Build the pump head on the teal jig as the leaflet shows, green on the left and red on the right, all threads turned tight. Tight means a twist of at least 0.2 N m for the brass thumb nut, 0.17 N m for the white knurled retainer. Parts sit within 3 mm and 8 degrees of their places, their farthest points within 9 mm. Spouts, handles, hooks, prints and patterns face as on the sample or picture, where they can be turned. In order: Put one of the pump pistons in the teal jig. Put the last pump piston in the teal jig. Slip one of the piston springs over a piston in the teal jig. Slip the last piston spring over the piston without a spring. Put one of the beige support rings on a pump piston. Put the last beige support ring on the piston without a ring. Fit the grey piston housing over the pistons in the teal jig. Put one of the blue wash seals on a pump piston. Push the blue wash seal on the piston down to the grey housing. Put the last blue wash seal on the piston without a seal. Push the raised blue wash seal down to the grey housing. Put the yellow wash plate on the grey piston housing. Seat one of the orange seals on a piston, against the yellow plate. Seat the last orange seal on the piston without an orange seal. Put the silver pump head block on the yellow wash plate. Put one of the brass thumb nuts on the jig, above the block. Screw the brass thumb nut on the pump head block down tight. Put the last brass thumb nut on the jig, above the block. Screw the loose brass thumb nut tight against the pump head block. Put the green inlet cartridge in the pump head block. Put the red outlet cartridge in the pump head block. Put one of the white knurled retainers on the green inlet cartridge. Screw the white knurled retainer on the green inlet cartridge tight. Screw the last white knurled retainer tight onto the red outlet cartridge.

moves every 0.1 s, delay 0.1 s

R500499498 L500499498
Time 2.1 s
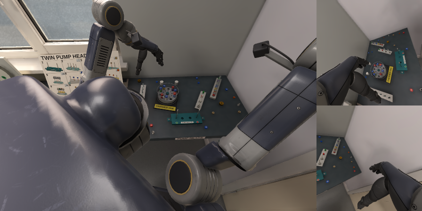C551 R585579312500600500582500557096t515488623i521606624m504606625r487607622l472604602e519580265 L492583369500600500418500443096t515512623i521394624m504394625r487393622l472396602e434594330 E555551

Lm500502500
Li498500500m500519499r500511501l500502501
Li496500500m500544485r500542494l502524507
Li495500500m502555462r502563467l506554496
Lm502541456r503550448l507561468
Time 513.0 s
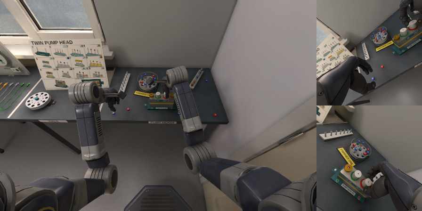C552 R512633374501600500469501595025t514527624i524567626m507567626r490540563l479539557e540620287 L448626349500600500500500400029t515475624i524431625m506431626r490460566l478461560e452630270 E500552

R501499500500449501500t501505500i499495500m500495500r500500502l500500502e511484523
R500499500500468501500i500494500r500500502
R500498499500492501500t501505500i500494500m500494500
R500499498500521500500t500500499i500499500m500494500
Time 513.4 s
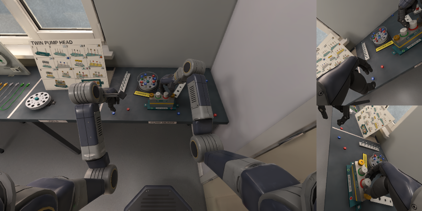C552 R512632375500600500422500562020t515529625i524564626m507563626r490540566l478539559e543616293 L448626349500600500500500400029t515475624i524431625m506431626r490460566l478461560e452630270 E500552

R500500498500544500500t500505499i499496499m500498499
R500500498500553500500t501510497i499494498m500497497r500500498l501500498
R500500498500555500500t502514497i499493498m499495497r500500497
R500499499500555500500r500500497l501501497
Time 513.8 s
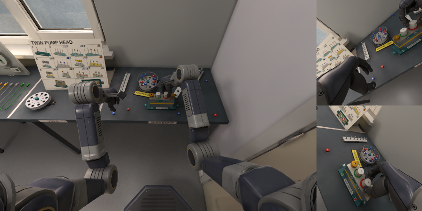C552 R512633374500600500464500593019t514529624i524563626m507563626r490540566l479539559e540620287 L448626349500600500500500400029t515475624i524431625m506431626r490460566l478461560e452630270 E500552

R500499500500555499500t503512497i498493498m500493498r500500497
R500499500500555499500r500500497l501500498
R501499499501552499500r500500497l500500498
R501498499501533499500
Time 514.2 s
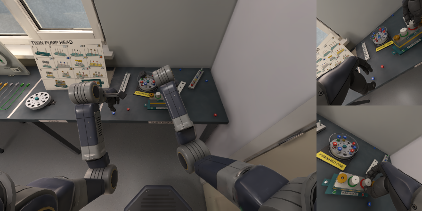C552 R512633375500600500552501586018t514530625i524563626m507563626r490540561l479540555e527615288 L448626349500600500500500400029t515475624i524431625m506431626r490460566l478461560e452630270 E500552

Rr500501497l500500498
hold
Rt503513497r500501497l500501498
Rt502510497i499495498m499496498r500500499
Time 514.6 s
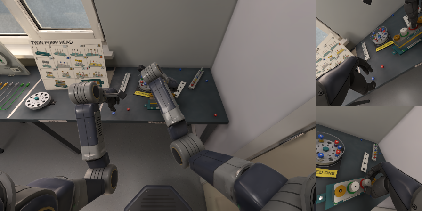C552 R512633374501600500567500574018t514530625i524563626m507562626r490541558l479540553e526613289 L448626349500600500500500400029t515475624i524431625m506431626r490460566l478461560e452630270 E500552

Rt501503499i500498499m500499499l500500501
R501499499500496500500t500499500i500501500m500501500r500500501
R501499499500477501500t500498500i500502500m500502500r500500501
R501499499499457501500t500497500i500504500m500504500
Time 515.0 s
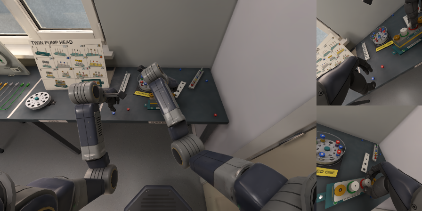C552 R512632374500600500562500579021t514528625i524564626m507563626r490541558l478540553e526613289 L448626349500600500500500400029t515475624i524431625m506431626r490460566l478461560e452630270 E500552

R501500499500447500500
R501500499501445500500t500499500i500503500r500500501l500500501
R500500499500445500500i500501500r500500502l501499502
R500499499500446500500t501501500l501499504
